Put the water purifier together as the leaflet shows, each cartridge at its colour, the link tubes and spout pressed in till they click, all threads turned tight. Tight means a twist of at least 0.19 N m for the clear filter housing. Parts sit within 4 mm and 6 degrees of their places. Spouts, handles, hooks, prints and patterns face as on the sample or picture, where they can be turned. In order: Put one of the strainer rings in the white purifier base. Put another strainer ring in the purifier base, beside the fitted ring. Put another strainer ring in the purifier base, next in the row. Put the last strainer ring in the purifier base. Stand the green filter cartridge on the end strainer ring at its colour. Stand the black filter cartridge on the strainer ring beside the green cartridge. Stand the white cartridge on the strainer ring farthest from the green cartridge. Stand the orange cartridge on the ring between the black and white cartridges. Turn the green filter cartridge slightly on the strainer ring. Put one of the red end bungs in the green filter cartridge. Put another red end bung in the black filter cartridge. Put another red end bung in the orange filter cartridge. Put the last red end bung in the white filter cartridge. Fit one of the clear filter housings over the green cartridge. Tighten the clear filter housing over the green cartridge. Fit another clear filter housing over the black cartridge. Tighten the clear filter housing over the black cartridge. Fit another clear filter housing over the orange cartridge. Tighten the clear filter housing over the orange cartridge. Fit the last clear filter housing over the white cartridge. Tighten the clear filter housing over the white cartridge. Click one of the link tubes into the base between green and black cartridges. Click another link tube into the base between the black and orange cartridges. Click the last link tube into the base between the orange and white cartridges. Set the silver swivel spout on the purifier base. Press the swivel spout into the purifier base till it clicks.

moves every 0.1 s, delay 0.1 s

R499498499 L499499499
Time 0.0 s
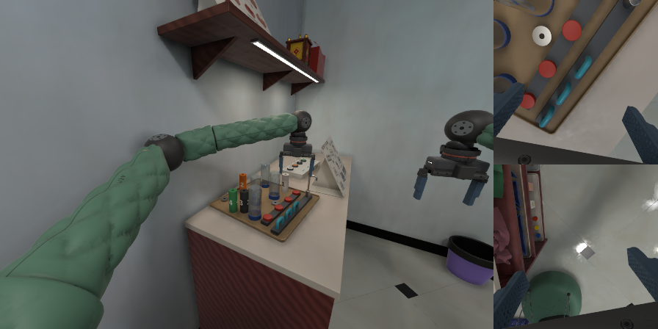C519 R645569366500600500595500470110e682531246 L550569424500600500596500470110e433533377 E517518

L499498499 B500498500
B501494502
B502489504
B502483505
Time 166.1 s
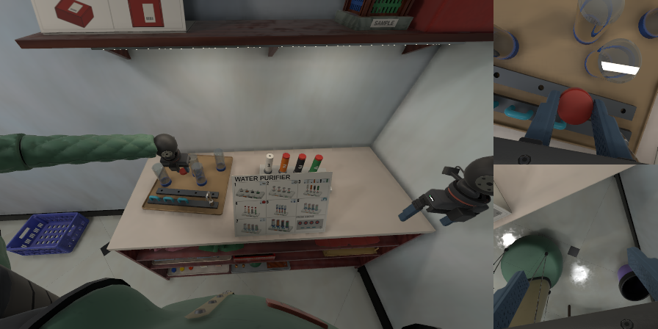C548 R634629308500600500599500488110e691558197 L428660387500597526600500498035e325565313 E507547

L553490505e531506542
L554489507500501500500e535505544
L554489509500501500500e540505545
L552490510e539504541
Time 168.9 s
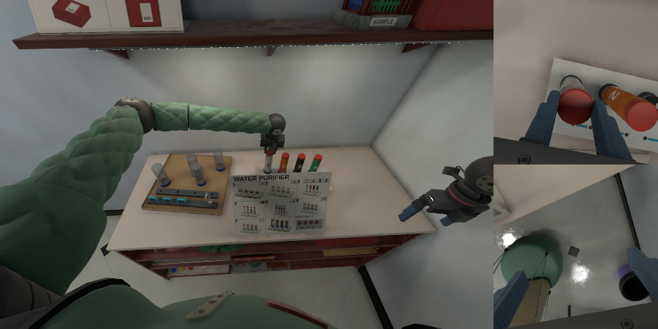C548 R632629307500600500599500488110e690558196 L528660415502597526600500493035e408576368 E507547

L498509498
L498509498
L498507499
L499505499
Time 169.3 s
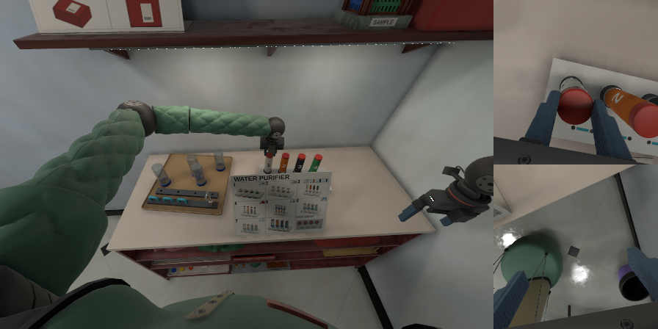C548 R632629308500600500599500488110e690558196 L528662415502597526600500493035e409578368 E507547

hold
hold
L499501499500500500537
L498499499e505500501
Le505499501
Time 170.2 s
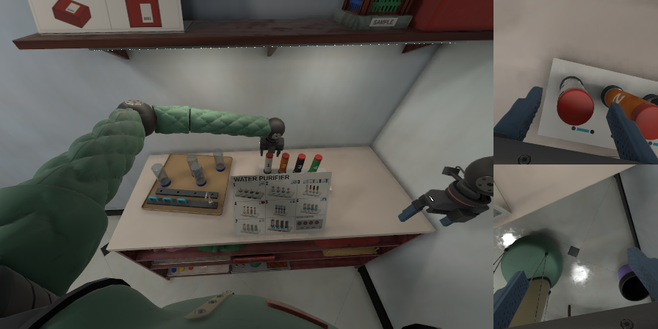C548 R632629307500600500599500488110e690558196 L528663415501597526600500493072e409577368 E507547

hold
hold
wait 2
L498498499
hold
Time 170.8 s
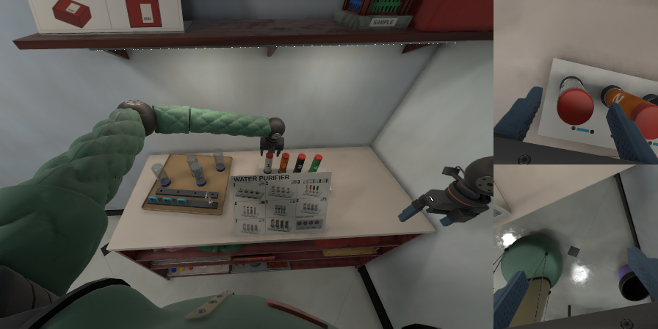C548 R632629307500600500599500488110e690558196 L528663415501597526600500493072e408577368 E507547

hold
hold
L495486499499498500500
L488474500498495500500
L474472503496491499500e486488499
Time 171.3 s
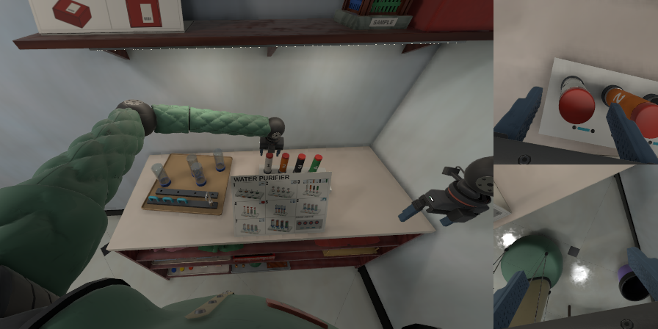C548 R632629307500600500599500488110e690558196 L527659415501597525600500495072e406575368 E507547

L459478505495488499500
L449486508495487500500
L447495508494487500500e470501490
L447500508495488499500e470501489
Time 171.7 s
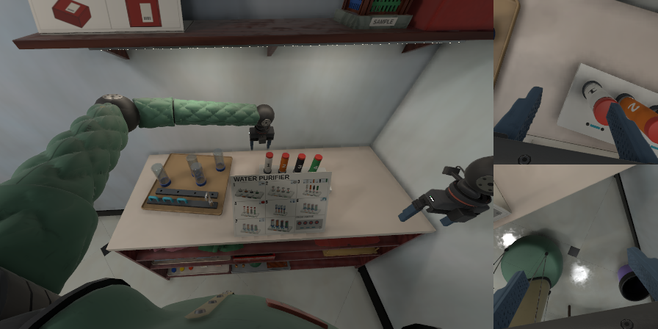C548 R632629307500600500599500488110e690558196 L509651418498598518599500512072e392572364 E507547

L446502509495489499500e470501488
L448502508496490499500e471502487
L448502508496489499500e473502487
L447502508496489499500e473502486
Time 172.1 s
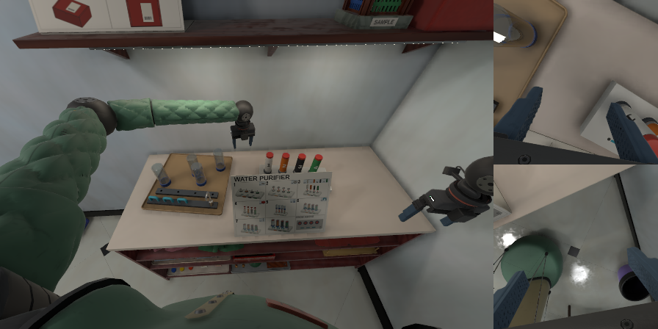C548 R633629307500600500599500488110e690558195 L487652422497599511596500529072e376572357 E507547

L447503508496489499500e475502486
L449507507495488498500
L452512507495487498500
L464519505496489498500
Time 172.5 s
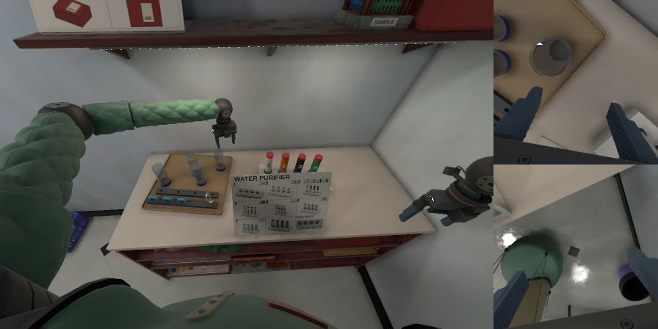C548 R633629307500600500599500488110e691558196 L465655426498600503589500545072e364573350 E507547

L479520503498493498500
L491514500499497499500
hold
hold
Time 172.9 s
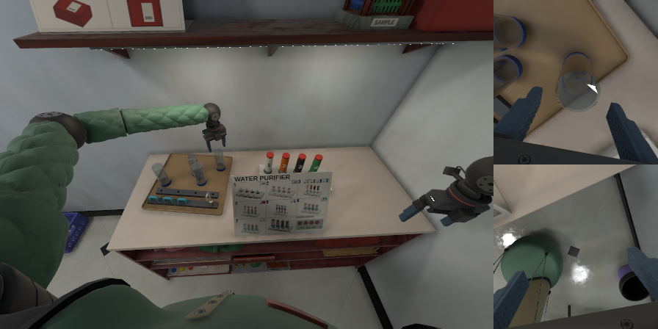C548 R633629307500600500599500488110e691558195 L458663427500600500585500553072e363576348 E507547

L499498499
L498500499
L499509500e509504505
L500520500e512509506
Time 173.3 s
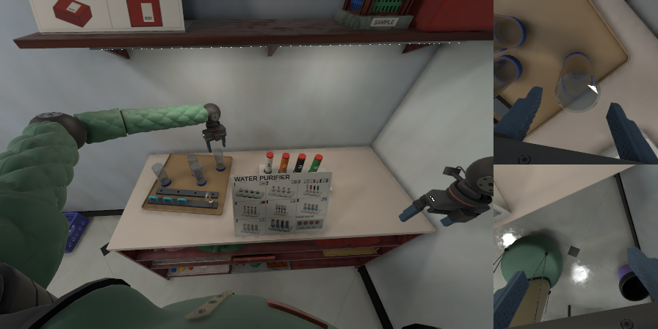C548 R633629307500600500599500488110e691558196 L457663427500600500585500553072e363577349 E507547

L501525500e512513505
L500527499e511514504
L499522499
L499516499
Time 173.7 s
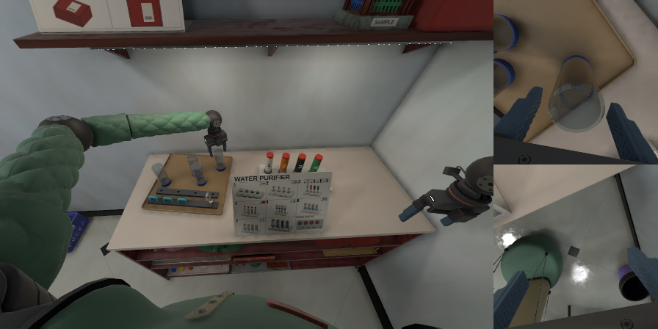C548 R633629307500600500599500488110e691558195 L458674427500600500585500553072e366581349 E507547

L499509498
hold
hold
hold
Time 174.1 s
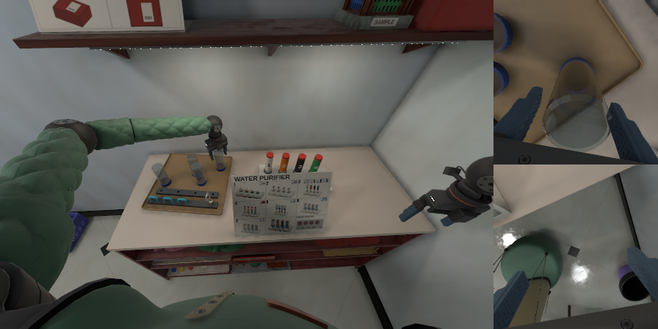C548 R633629307500600500599500488110e691558195 L458678427500600500585500553072e366582349 E507547

L499498500500500500470
hold
hold
hold
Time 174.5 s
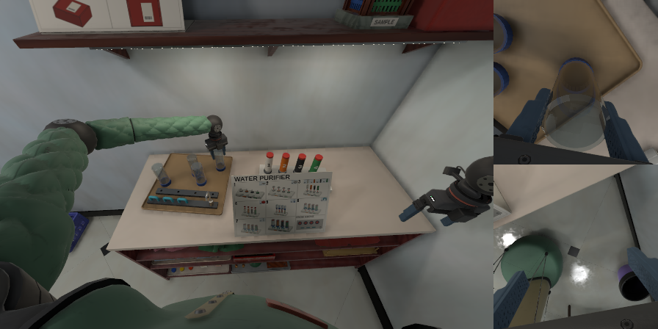C548 R633629307500600500599500488110e691558195 L458678428500600500585500553056e366582349 E507547

hold
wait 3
L499485499
L499469499
L501455499500498500500
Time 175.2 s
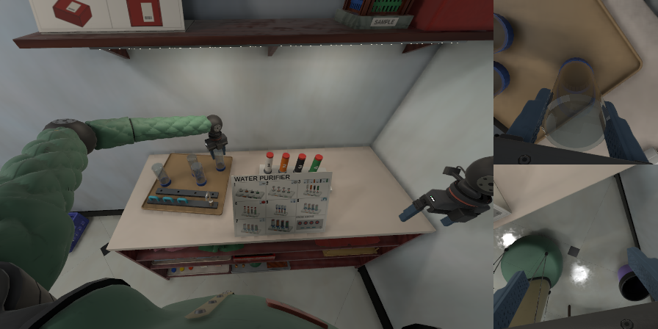C548 R633629307500600500599500488110e691558195 L458674427500600500585500553056e365580349 E507547

L505448498500496500500e501480505
L514446497500495500500e507478509
L523451496500495500500e513481512
L533459494500495500500
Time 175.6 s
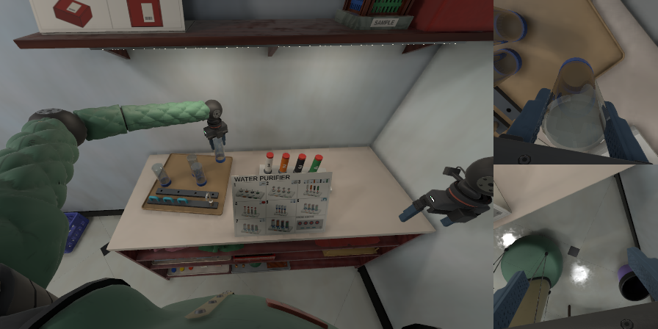C548 R633629307500600500599500488110e691558195 L463653427500600500581500558056e365571351 E507547

L540464494500495500500
L544471494500493500500
L547475493500492500500e537494521
L548480492500492500500e538494520
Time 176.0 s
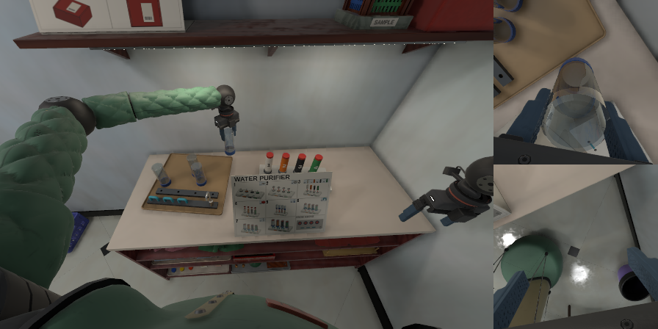C548 R633629307500600500599500488110e690558195 L480639425500600500576500565056e376567358 E507547

L550481491500492499500e540497519
L550485491500492499500e542500518
L551487492500493500500e546499518
L551490492500494500500e549502517
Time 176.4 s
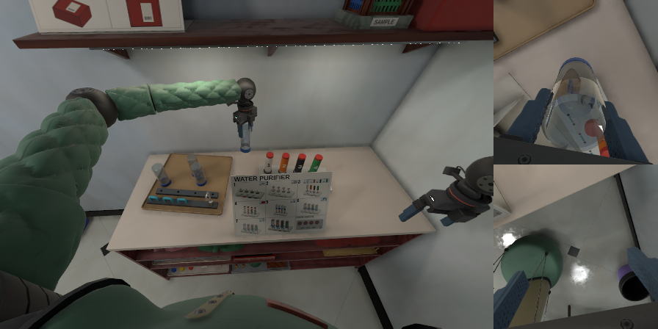C548 R633629307500600500599500488110e690558195 L502632421500600500567500574056e392565365 E507547

L552491492500494500500e550503515
L552492492501494499500e549502513
L552493492501494499500e552501512
L551493492500494500500e554503510
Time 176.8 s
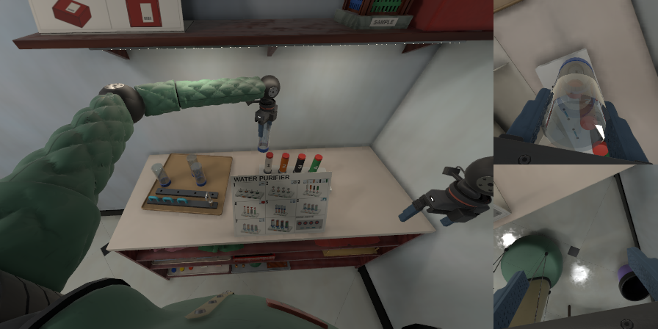C548 R632629307500600500599500488110e690558195 L525629418500600500560500580056e410565370 E507547

L552493491500495500500e555503508
L552494491501495499500e554501506
L551494492501495499500e555501504
L551494492500494500500e556502501
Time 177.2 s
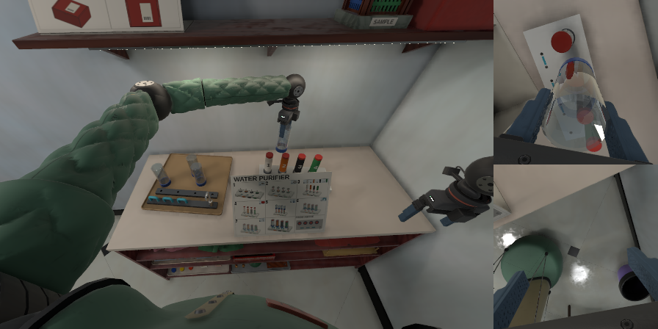C548 R632629307500600500599500488110e690558195 L548627415500600500553500585056e430565373 E507547

L552494491500494500500e559503499
L551494492501495500500e559501497
L552495491501495499500e561501495
L552498491500494499500e563503492
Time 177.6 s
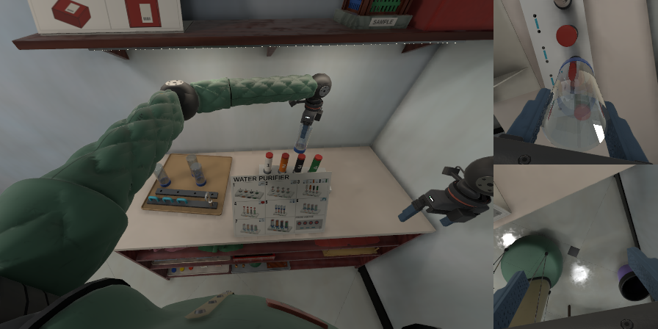C548 R632629307500600500599500488110e689558196 L571626412499600500546500589056e453564372 E507547

L549503492500493499500e561506489
L536512494501494500500
L520517496501496500500
L507512498
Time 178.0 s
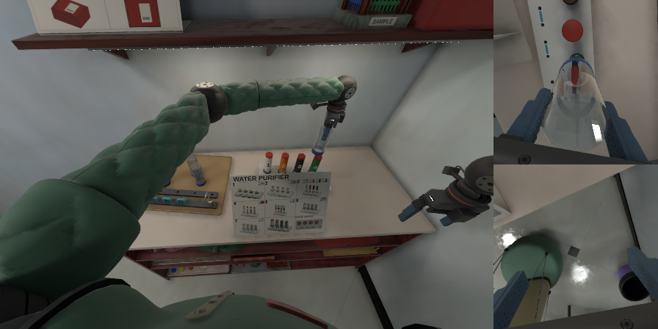C548 R631629307500600500599500488110e689558196 L590630410499600500538500593056e469567369 E507547

L500503499
hold
hold
hold
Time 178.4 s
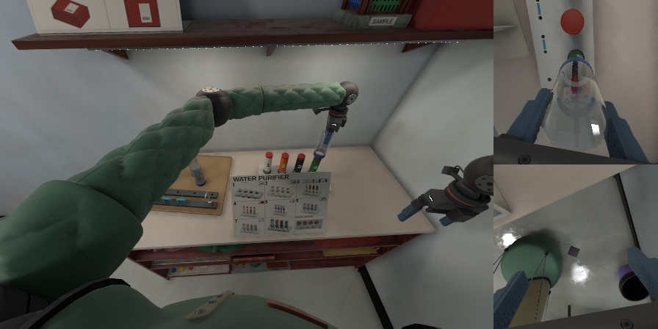C548 R631629307500600500599500488110e689558196 L591632409500600500537500593056e470568368 E507547

hold
hold
L499498499
hold
